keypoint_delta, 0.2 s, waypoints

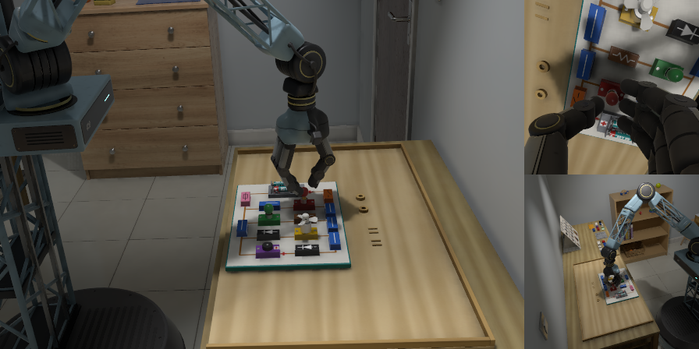R 61 613 1234, 0 100 0, -98 0 -22, 20, tips 0 -22 176, 30 20 178, 0 21 178, -30 20 178. Base. Camera 708, -2 43 90, 100 6 0

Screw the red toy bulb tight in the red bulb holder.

R500504500496499499505499501t500503500i500498500m500497500r500497500 B500500500
